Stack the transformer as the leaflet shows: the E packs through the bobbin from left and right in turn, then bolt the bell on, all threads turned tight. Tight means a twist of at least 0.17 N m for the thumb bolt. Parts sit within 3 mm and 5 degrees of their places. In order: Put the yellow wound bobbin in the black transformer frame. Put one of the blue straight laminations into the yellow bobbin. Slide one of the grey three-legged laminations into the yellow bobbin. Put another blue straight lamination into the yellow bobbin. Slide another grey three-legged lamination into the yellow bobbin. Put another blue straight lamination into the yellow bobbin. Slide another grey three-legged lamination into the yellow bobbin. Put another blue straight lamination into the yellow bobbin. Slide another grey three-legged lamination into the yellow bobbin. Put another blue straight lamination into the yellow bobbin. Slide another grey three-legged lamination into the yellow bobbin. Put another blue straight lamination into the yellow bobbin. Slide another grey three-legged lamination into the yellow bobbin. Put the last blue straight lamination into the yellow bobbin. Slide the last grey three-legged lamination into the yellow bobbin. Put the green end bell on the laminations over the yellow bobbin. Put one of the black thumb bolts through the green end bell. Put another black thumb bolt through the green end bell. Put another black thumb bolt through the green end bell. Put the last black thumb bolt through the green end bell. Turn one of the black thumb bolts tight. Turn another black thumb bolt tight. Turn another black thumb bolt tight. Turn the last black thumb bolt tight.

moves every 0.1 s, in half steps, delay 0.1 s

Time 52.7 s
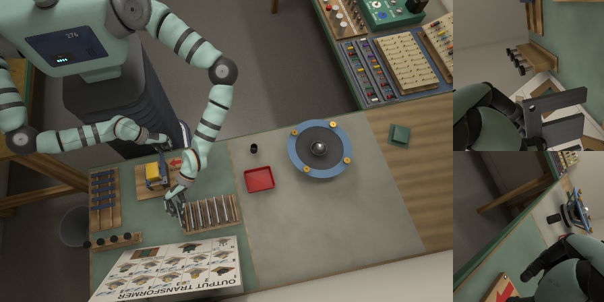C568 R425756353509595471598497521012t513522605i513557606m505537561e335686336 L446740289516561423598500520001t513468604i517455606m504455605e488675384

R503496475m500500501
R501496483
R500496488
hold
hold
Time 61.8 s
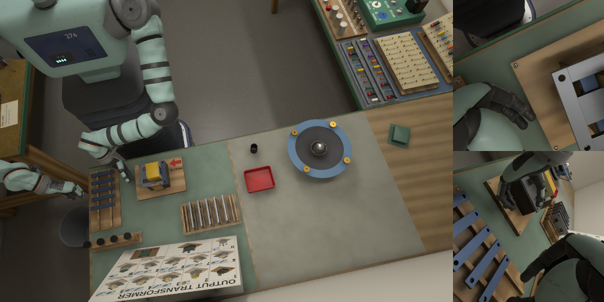C568 R350747305506595470600497507012t513522605i513557606m506537563e277653332 L391757324550547427524412460044t512489605i518433605m503432605e440697364

R530510495498536501500e496564512 L498492494530508517500
R532510494498538501500e505558508 L502494496530508517500
R532510494497538499500 L503494498531510518500
R530510495497536499500 L506494498531510518500
R530510495498536501500 L512494500530508517500
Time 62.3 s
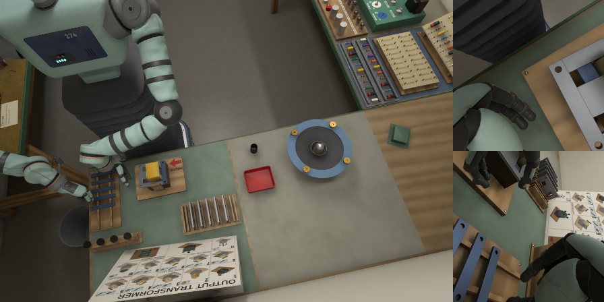C568 R357751303494595470596498472012t513522605i513557606m506537563e277670335 L390756323533574442532433433044t512489605i518433605m503432605e444694362

R528512496498536501500 L513494501530508517500
R524510497497536502500 L514496500530510517500
R518510498497536502500 L514496500532510517500
R512510500497536499500 L513496501532508517500
R508510502497536499500 L513496501530508517500
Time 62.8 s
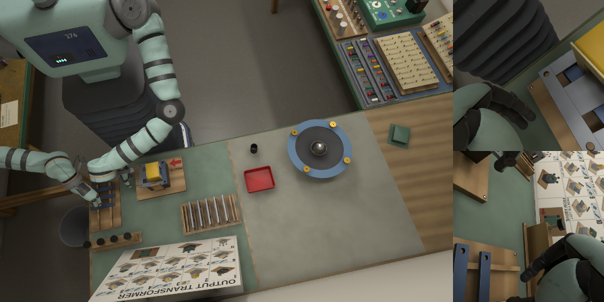C568 R363755301482595473581499441012t513522605i513557606m506537563e285683336 L393756323515593465534462414044t512489605i518433605m503432605e446692362

R504510502498536501500e531532508 L513496501530510517500
R501510502498536501500e531530508 L512496500530510517500
R503510501498536501500e533534510 L512496500529508515500
R503510501498536501500e534534512 L513498501521506510500
R501508502498538501500e535532513 L517498504512504507500
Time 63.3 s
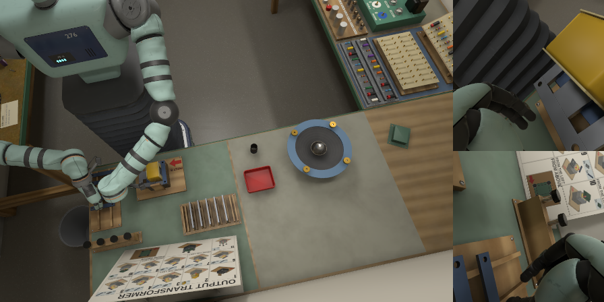C568 R364758301474594480555498416012t513522605i513557606m506537563e292693339 L395756324498600494529494405044t512489605i518433605m503432605e440691360

R502508503498536501500 L523496507
R504510502498534501500 L530498509
R503506501498528501500 L530498509
R501502502498518501500 L527496509
R499500503498508501500 L520496506
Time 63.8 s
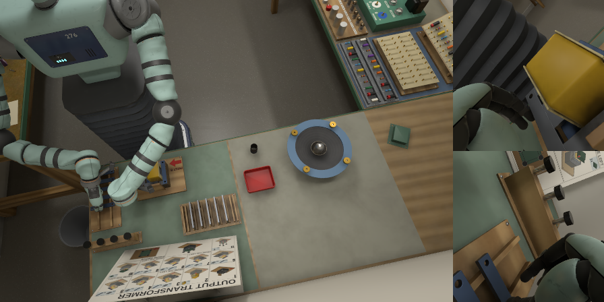C568 R364761301468594489527498404012t513522605i513557606m506537563e301701344 L401756325495600499528500404044t512489605i518433605m503432605e444691361

L509498504t501500500
R498498501500500500500 L504498502
hold
R501496502
hold
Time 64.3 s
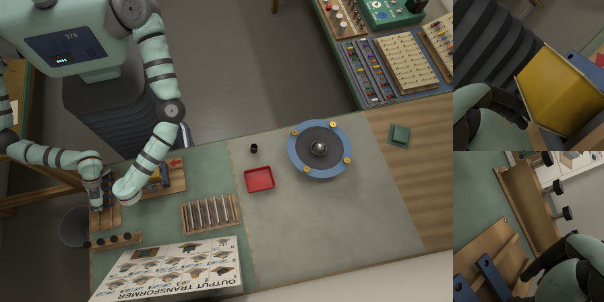C568 R364762301467594490521497402012t513522605i513557606m506537563e302702344 L404756325495600499528500404044t513489605i518433605m503432605e446691361

R501498502
R499504503 L505496504
R498510501 L508496505
R497520502 L505498504
R497524502t500503500i500496500
R497518502t500505500i500493500
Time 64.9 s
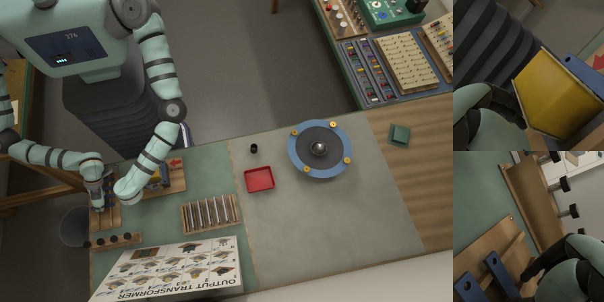C568 R363766301467594490521497402012t513522605i513557606m506537563e303703345 L406756326495600499528500404044t513489605i518433605m503432605e447691362

R498508501 L498496501
Rt500505500i501493500 L493492500
Rt500502500i501496499 L485486498499502498500
Rt501506498i501492497m500500498 L484478489493506493500
Rt501507498i501492497m500500497 L486470478486510485500t500497500i500503500m500503500
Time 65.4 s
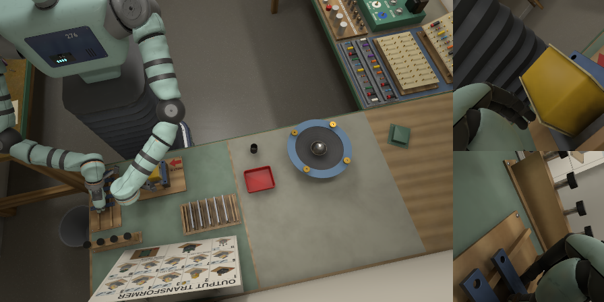C568 R363768301467594490521497402006t512526605i513551606m506537563e303704345 L403754325496600498527499404044t513489605i518433605m503432605e446691361

Rt501510497i501491497 L491460463482514479500t500491500i500509500m500509500
Rm500500497 L498450449479518478500t500488500i500512500m500512500
R499492503t501509498 L509450447479520478500t500488500i500512500m500512500
R499486503 L519456452480520477500t500493500i500506500m500506500
R501472502m500500497e496488490 L533468462480520477500t500496500i500504500m500504500
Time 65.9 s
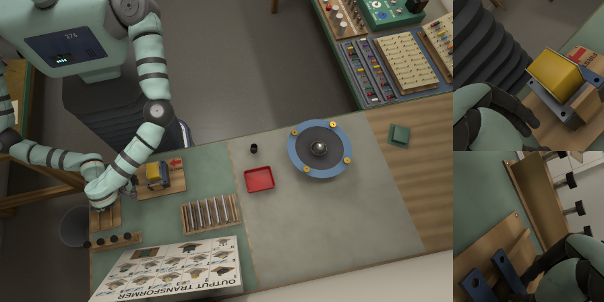C568 R363768301467594490521497402005t513526605i513550606m506537559e303704345 L403744313512597481511480403022t513479605i518444606m503444606e440681354

R501458502 L549478473482522479500t500500499
R504454507501494502500 L567490483483522477500t500496499i500505499m500503499
R506460513501484502500m500500498 L580498492483522477500t500498500i500501500m500501500
R512472526500476500500 L584502494486524478500t500497499i500502499m500501499
R520480539500468500500 L585504496488524477500t499500500i500498500m500499500
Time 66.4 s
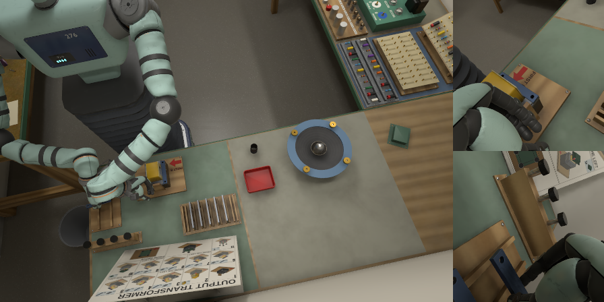C568 R364758303468594488529498404005t513526605i513550606m506537555e300701343 L421740304527587459482463409012t513473604i518449605m503448605e446677354

R524484549500464500500 L583506497488526477500
R524484553500464500500e489486490 L585506496489526479500
R526482555501464502500 L587504495490526478500
R526484555501466502500 L587504495490526478500
R526484555500466500500 L586504497493528478500
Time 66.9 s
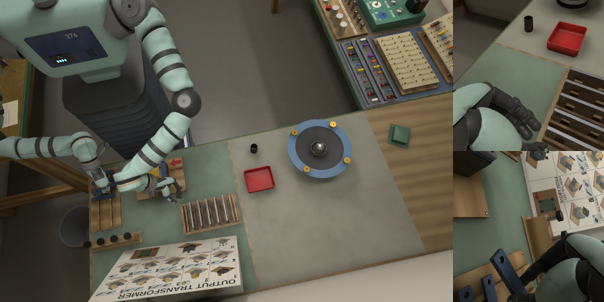C568 R370754315473594479557498418005t513526605i513550606m506537555e296698342 L443741302531577444455461420013t512473604i518448605m503448605e461679361

R524482553500464500500 L585504496493528478500
R524482553501464502500 L587504495493528478500
R526484555501464502500e508482486 L584504494496528479500
R526484552503464501500e511480484 L582504495498528478500
R527484547503464501500e512482485 L578504495498528478500
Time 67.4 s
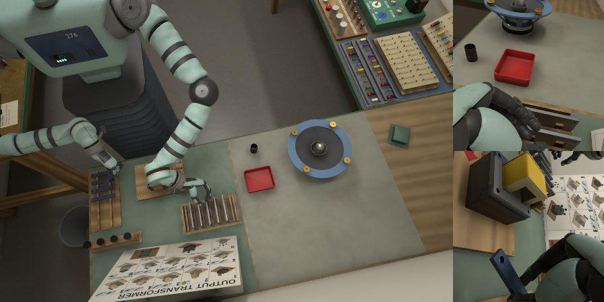C568 R379750331482593470584499445005t513526605i513550606m506537555e296695340 L470743299529566431425470440013t512473604i518448605m503448605e474679370

R531488542500464500500e518484484 L564508497499528479500
R534494535500466500500e523482483 L548510498502530480500
R539498525502466499500e529478482 L531512500502530480500
R544500517502464499500 L517512501502528480500
R546504513501464502500 L508514502503528479500
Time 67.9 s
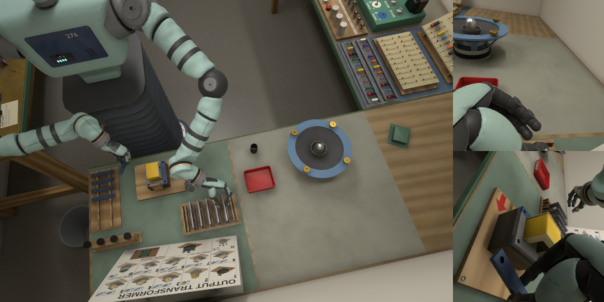C568 R390749340492594466597499476005t513526605i513550606m506537555e302690335 L484747297521562424407487464013t512473604i518448605m503448605e480678375

R546506509501464502500 L501512502504526481500
R544506510502464499500 L498508504501516487500
R540504507502466499500 L498504504501508494500
R529502505500468500500
R515500505500474500500
